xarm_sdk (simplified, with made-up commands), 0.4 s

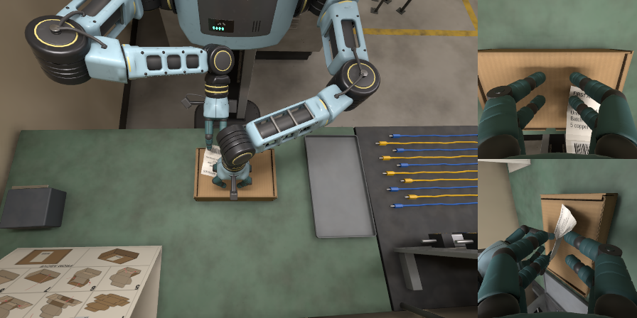R 411 -61 165, 69 -3 -73, -73 3 -69, 19, tips 19 -19 131, 19 16 131, -19 19 131, -19 -19 131. L 506 -19 113, 9 0 -100, -4 -100 0, 30, tips 19 23 131, 19 -23 131, -19 -25 132, -19 24 132. Base. Camera 667 -48 795, -31 7 -95, 4 100 6
right.set_servo_cartesian([410.7, -61.3, 165.3, -136.6, -0.2, -92.4])
right.set_gripper_position(142)
right.move_thumb(18.9, -18.8, 130.9)
right.move_index(18.6, 16.1, 130.6)
right.move_middle(-18.6, 18.9, 131.0)
right.move_ring(-18.6, -19.5, 131.0)
left.set_servo_cartesian([505.9, -18.6, 113.3, 179.9, -5.3, -2.2])
left.set_gripper_position(225)
left.move_thumb(18.6, 23.1, 131.1)
left.move_index(18.6, -22.7, 131.0)
left.move_middle(-18.6, -24.9, 131.9)
left.move_ring(-18.6, 24.2, 131.5)
base.move(0.0, 0.0, 0.0)

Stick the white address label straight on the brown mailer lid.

right.set_servo_cartesian([407.0, -148.9, 192.0, -151.6, -1.7, -93.0])
right.set_gripper_position(147)
right.move_thumb(19.0, -19.6, 130.9)
right.move_index(18.6, 16.8, 130.5)
right.move_middle(-18.6, 19.1, 130.7)
right.move_ring(-18.6, -20.1, 131.0)
left.set_servo_cartesian([464.2, -16.5, 101.5, 180.0, -5.1, -2.2])
left.set_gripper_position(223)
left.move_thumb(18.6, 22.6, 131.0)
left.move_index(18.6, -22.3, 130.9)
left.move_middle(-18.6, -23.3, 131.1)
left.move_ring(-18.6, 23.6, 131.1)
